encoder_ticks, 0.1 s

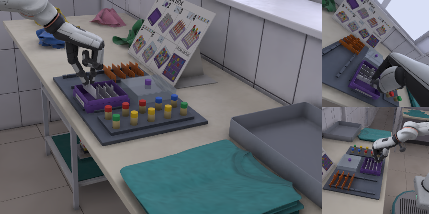R joints -16 -19 119 -39 51 20, 536 81 954, 8 -9 -99, 99 -9 8, 0, tips 21 57 176, 23 74 178, 9 64 89, -14 60 80, -31 59 72. Torso joints 302. Base. Camera 138 -1096 1460, 44 79 -43, 88 -47 5
1864,1837,3401,1601,2628,2272,0,21,57,176,23,74,178,9,64,89,-14,60,80,-31,59,72,302,0,0,2048

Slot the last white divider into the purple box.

1887,1833,3414,1653,2599,2252,0,22,68,173,25,62,174,9,64,89,-14,60,80,-30,59,73,301,0,0,2048
